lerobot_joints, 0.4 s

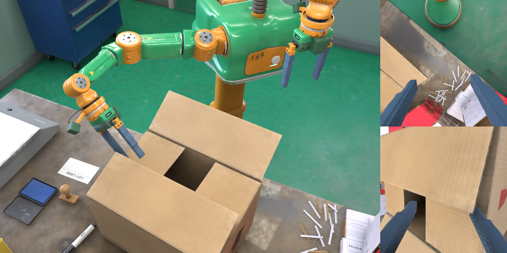R joints 69 106 -73 58 -42 85 6, 281 -474 1123, 53 39 -75, -61 -43 -66, 80. L joints 147 -15 -127 37 -19 109 -134, 330 -24 1297, 0 0 -100, 0 100 0, 80. Torso joints 916. Camera 899 -520 1850, -66 23 -72, 34 94 -1
{"right_j1.pos": 68.6, "right_j2.pos": 106.0, "right_j3.pos": -73.2, "right_j4.pos": 58.5, "right_j5.pos": -41.8, "right_j6.pos": 85.2, "right_j7.pos": 5.7, "right_grip.pos": 100, "left_j1.pos": 146.7, "left_j2.pos": -15.4, "left_j3.pos": -127.1, "left_j4.pos": 37.1, "left_j5.pos": -18.8, "left_j6.pos": 109.3, "left_j7.pos": -134.1, "left_grip.pos": 100, "t1.pos": 915.7}

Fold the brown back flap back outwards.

{"right_j1.pos": 68.1, "right_j2.pos": 103.0, "right_j3.pos": -59.8, "right_j4.pos": 52.9, "right_j5.pos": -50.0, "right_j6.pos": 87.7, "right_j7.pos": 9.9, "right_grip.pos": 100, "left_j1.pos": 146.8, "left_j2.pos": -15.3, "left_j3.pos": -127.1, "left_j4.pos": 37.3, "left_j5.pos": -18.8, "left_j6.pos": 109.3, "left_j7.pos": -134.0, "left_grip.pos": 100, "t1.pos": 915.8}
